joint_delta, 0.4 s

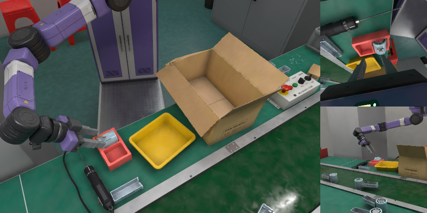R joints 56 80 -88 70 -61 97 -100, 814 -96 126, -28 58 -76, -90 -44 0, 49. Torso joints 336. Camera 1284 59 802, -65 9 -75, 13 99 0

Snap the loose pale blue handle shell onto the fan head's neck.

R373513502385472466509503
